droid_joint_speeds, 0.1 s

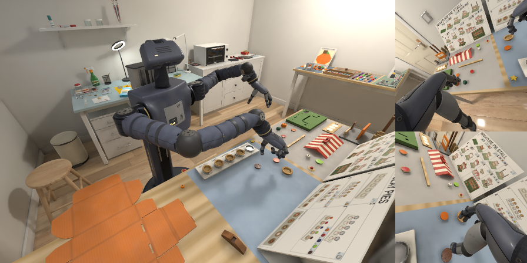R joints 94 -3 -91 72 65 -67 55, 584 162 79, -1 0 -100, 90 44 -1, 60, tips 15 9 124, 24 85 126, 6 84 125, -10 40 66, -21 39 59. L joints 95 105 -70 127 83 -80 35, 380 450 170, 0 0 -100, -98 -21 0, 96, tips 15 12 123, 21 -106 124, 4 -106 125, -13 -107 122, -28 -104 102. Torso joints 552. Base. Camera 701 -494 621, -54 62 -57, 76 64 -3

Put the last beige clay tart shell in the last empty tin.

[-0.16, -0.45, 0.13, -1.30, 0.23, 0.32, -1.02, 0.37, 0.000, 0.000, 0.000, 0.000, 0.000, 0.000, 0.000, 0.000, 0.000, 0.000, 0.000, 0.000, 0.000, 0.000, 0.000, 0.00, 0.00, 0.00, 0.00, 0.00, 0.00, 0.00, 0.00, 0.000, 0.000, 0.000, 0.000, 0.000, 0.000, 0.000, 0.000, 0.000, 0.000, 0.000, 0.000, 0.000, 0.000, 0.000, 0.000, 0.000, 0.000, 0.00]
